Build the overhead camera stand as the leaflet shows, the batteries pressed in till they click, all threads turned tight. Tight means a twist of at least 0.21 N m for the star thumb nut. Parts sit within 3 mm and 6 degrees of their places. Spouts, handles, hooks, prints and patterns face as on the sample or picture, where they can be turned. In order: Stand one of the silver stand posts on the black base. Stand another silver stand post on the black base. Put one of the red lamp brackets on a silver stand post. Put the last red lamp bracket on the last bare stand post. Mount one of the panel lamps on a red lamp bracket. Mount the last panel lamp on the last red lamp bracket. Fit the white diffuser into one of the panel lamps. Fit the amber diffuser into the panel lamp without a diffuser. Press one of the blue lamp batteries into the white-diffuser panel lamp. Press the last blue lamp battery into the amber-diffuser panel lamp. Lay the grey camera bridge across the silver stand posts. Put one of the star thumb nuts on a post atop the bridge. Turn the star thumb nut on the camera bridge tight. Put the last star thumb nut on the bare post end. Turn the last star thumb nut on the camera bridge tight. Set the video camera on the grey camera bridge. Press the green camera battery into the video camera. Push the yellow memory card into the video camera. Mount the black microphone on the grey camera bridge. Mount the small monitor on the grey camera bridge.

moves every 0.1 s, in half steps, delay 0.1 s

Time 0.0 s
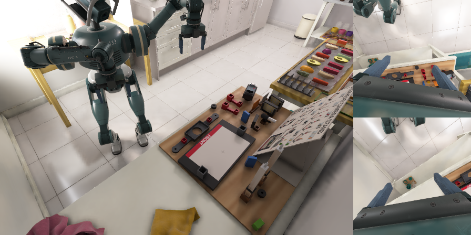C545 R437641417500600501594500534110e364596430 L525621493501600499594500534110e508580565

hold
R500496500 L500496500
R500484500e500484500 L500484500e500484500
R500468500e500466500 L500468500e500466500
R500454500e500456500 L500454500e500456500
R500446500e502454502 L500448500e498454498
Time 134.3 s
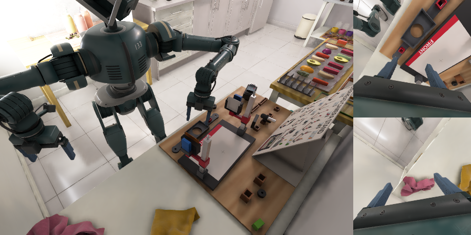C545 R405636338500600500600500505110e338596367 L529664404489598481590502457073e568609484

L521570557494550501500
L510562534494532499500
L502548512496516499500
L500528502500506500500
L498514500
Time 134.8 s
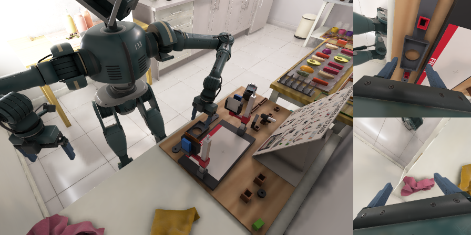C545 R405636338500600500600500505110e338596367 L533679415482596481572500430073e567612495

hold
hold
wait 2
L498508498
L497520496
L495528493
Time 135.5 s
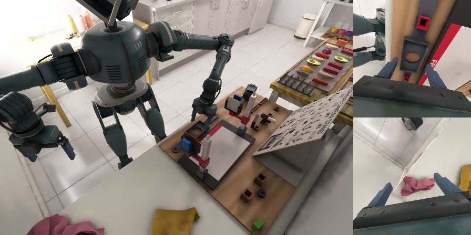C545 R405636338500600500600500505110e338596367 L533682415482597481571500430073e567613494

L495530493498500500500
L495528495
L495526495
L495522495
L497518496
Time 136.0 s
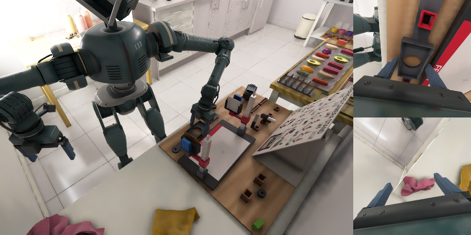C545 R405636338500600500600500505110e338596367 L531690413482596481571499430073e567617490

hold
hold
L500500500
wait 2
L500500500500500500487
hold
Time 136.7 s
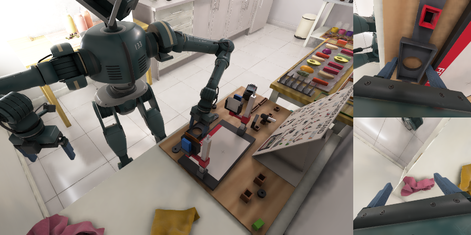C545 R405636338500600500600500505110e338596367 L531692412482596481571499430073e566618490

hold
hold
L500500500500500500492
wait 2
L500486500
L500470500
L500450500e503474506
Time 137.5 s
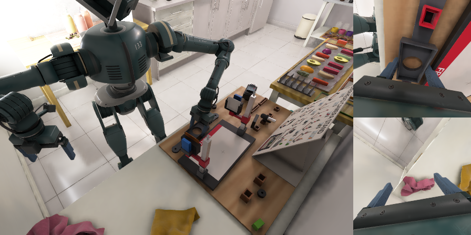C545 R405636338500600500600500505110e338596367 L531691413482596481571499430067e566617490

L500432500
L505410495
L509398493
L511386491
L511380489
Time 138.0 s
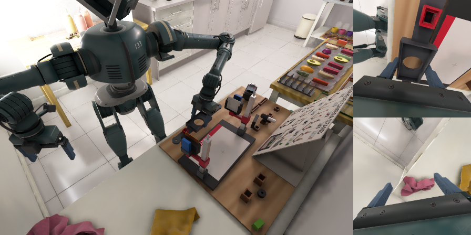C545 R405636338500600500600500505110e338596367 L532670412482596481571499430067e567610492

L514380486500500498500
L517380480
L524386467500498500500e503464464
L536398452e502464450
L549410436e500470436
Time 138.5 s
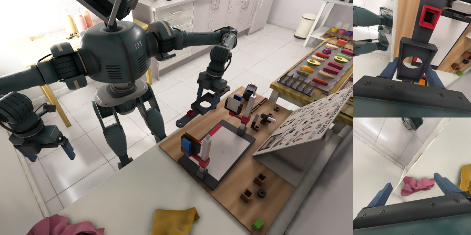C545 R405636338500600500600500505110e338596367 L536638407482596480571499430067e568601487

L554426424e497472431
L559442419498498498500e492472424
L557456421e487476426
L549470432e486482436
L539482447e487486448
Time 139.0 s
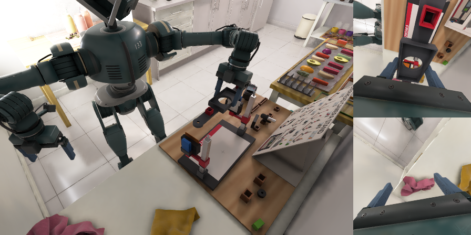C545 R405636338500600500600500505110e338596367 L551618387482596480572499430067e566593467

L526498467
L512510483
L505510495
hold
hold
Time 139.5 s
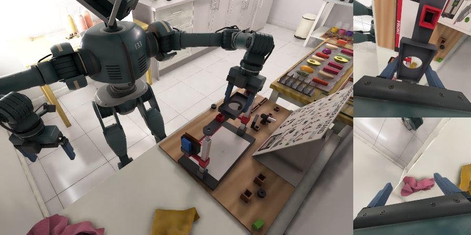C545 R405636338500600500600500505110e338596367 L557617379483596480572498431067e565592460

hold
L500500500
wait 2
L500510500
L500520500498500500500
L500520502
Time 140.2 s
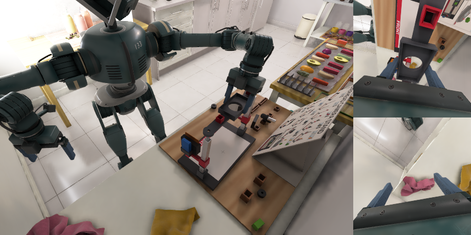C545 R405636338500600500600500505110e338596367 L557619379483596479572498431067e565592460

L500514500
L500516500
L500520500
L500520500
L500520500
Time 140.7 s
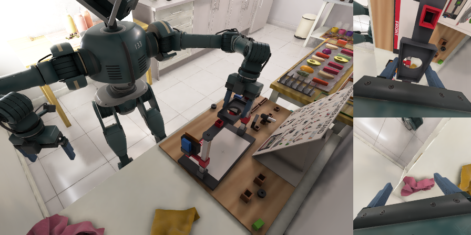C545 R405636338500600500600500505110e338596367 L557625379483596479572497431067e566596462

L500518500
L500512500
L500506500
hold
hold
L500504500500500500514
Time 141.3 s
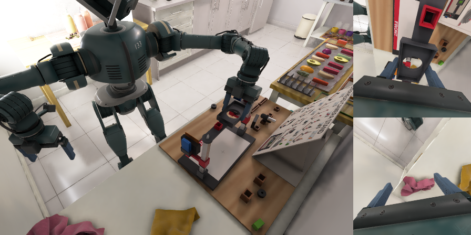C545 R405636338500600500600500505110e338596367 L557628379483596478572497431067e566597462

hold
hold
hold
L500500500
hold
hold
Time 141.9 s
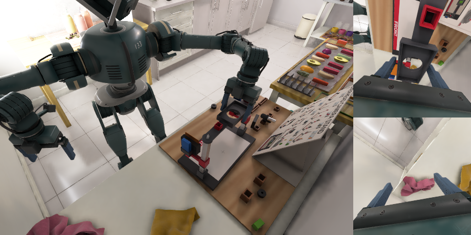C545 R405636338500600500600500505110e338596367 L557628379483596478572497431081e566597462

L503486504
L505468507502500500500
L509450509
L510442515500498500500e498468504
L509448538504492501500
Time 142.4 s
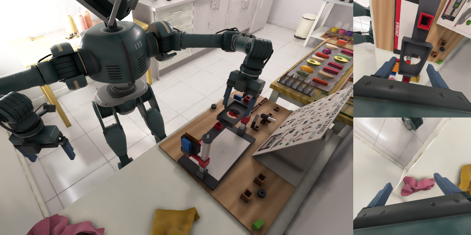C545 R405636338500600500600500505110e338596367 L558620381483596479572498431081e565595462

L506460563508482501500
L502472591510472499500
L499482615512464500500
L498498627514462500500
L500518627516460498500
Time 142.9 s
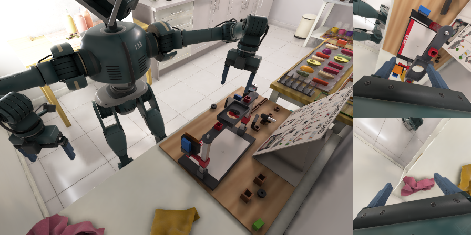C545 R405636338500600500600500505110e338596367 L559612404487598483587503450081e567591477

L499546617514462498500
L499574605512468498500
L499596589510474499500
L498608574508476499500
L499612568508478497500
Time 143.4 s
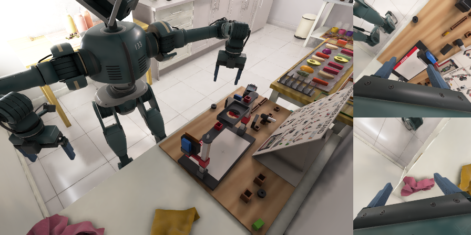C545 R405636338500600500600500505110e338596367 L559630432493599491598505479081e565599505

L499612566506480497500
L498610562504480497500
L498612564506480497500
L500608563506480497500
L501600557504482499500
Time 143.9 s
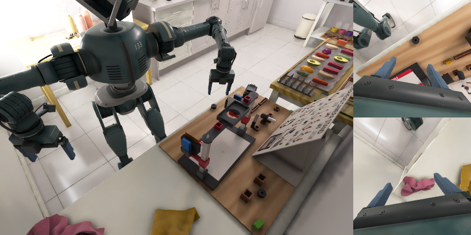C545 R405636338500600500600500505110e338596367 L558664452498600497600502501081e553602527

Re500500498 L498588544502486498500e483502522
L498572528502492498500
L500552512500496498500
L499532504
L500514502
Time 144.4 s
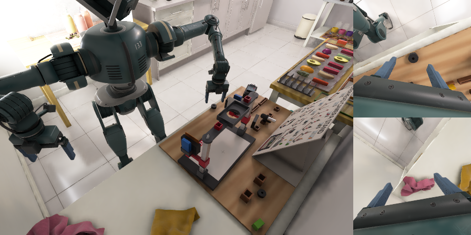C545 R405636338500600500600500505110e338596367 L558681458499600499600501509081e551602530

hold
hold
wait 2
L502512498502498500471
L504526499
L502534500
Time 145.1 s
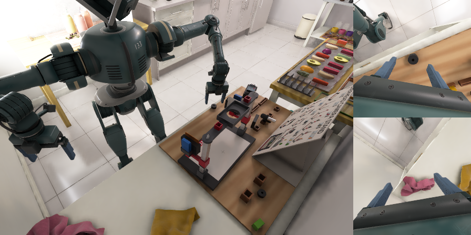C545 R405636338500600500600500505110e338596367 L559683459499600499600501510078e552602529

L500534502
L500530500
L500524500
L500512500
hold
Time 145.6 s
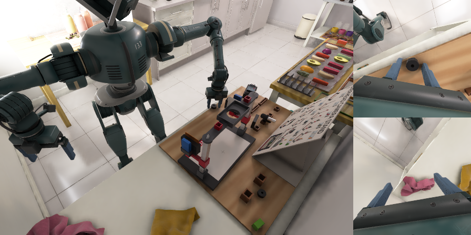C545 R405636338500600500600500505110e338596367 L559691459499600500600501510052e555603525

hold
L500500500500500500467
hold
hold
hold
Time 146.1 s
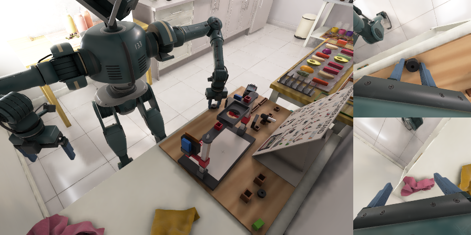C545 R405636338500600500600500505110e338596367 L559692458499600499600501510030e555603525

hold
hold
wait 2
L500486500
L500468500
L502448498500498498500
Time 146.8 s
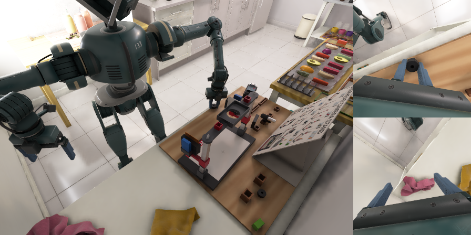C545 R405636338500600500600500505110e338596367 L559691459499600500600501510029e554603526

L506432497500490498500
L517420490500468500500
L529412482500442500500
L538404475500424500500
L542400473500414500500
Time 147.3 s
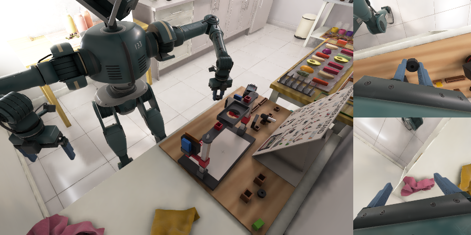C545 R405636338500600500600500505110e338596367 L562671456500600499594500534029e552602529

L544394471498408502500
L544396469498410502500
L541402465500410500500
L538410458500408500500
L533422450500408500500
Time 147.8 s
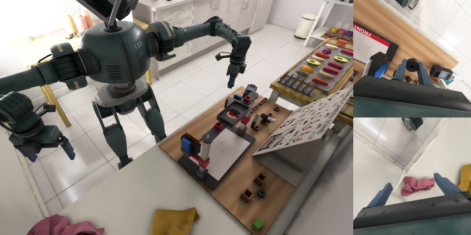C545 R405636338500600500600500505110e338596367 L575641447500600498530502595029e559601518

Re500500502 L528434443500410500500e531482429
L523446434500408500500e528476425
L518452426500406500500e525476418
L515462419498408500500e521482416
L513468419498410500500e515482417
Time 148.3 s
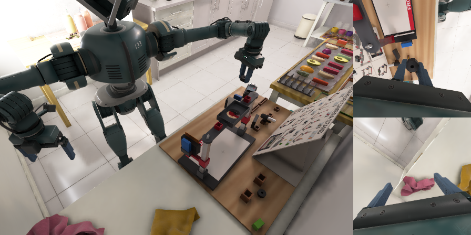C545 R405636338500600500600500505110e338596367 L581626432499600498454501589029e566597501

L510472421498412500500e509478418
L509472429498420498500e501474430
L508478440498434500500e497468445
L508486457500450500500
L505502474500470500500
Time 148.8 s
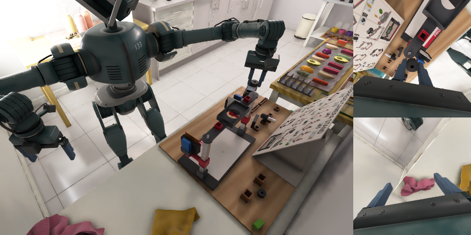C545 R405636337500600500600500505110e338597367 L584618412500600498405501532029e567590480

L502514486498484500500
hold
L500502500
L500500500
hold
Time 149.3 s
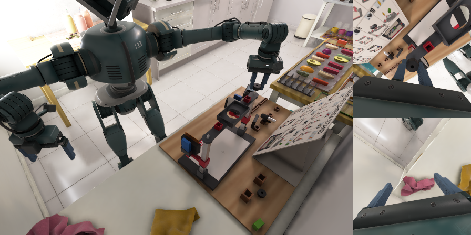C545 R405636338500600500600500505110e338596367 L584619408500600497401501517029e567590477

hold
L502504502
L502508502502500500500
L502510502
L500510502
L500510502
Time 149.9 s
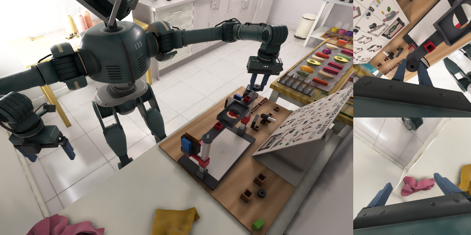C545 R405636338500600500600500505110e338596367 L585620408500600498401501517029e567590477

L500510500
L500512498
L500514500
L500512500
L500514500
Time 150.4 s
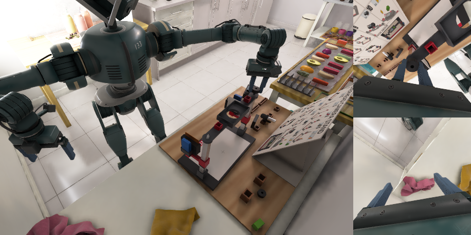C545 R405636338500600500600500505110e338596367 L585623408501600498401501517029e568592478

L500516500
L502516500502500500500
hold
hold
L502504502
L500492500
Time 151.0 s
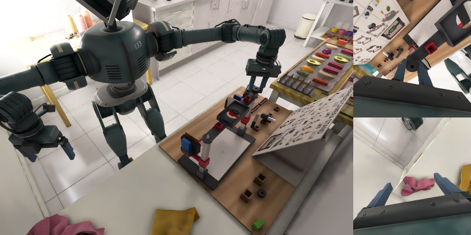C545 R405636338500600500600500505110e338596367 L585623408501600498401502517029e568592478

L500480500
L498472500
L500482500
hold
hold
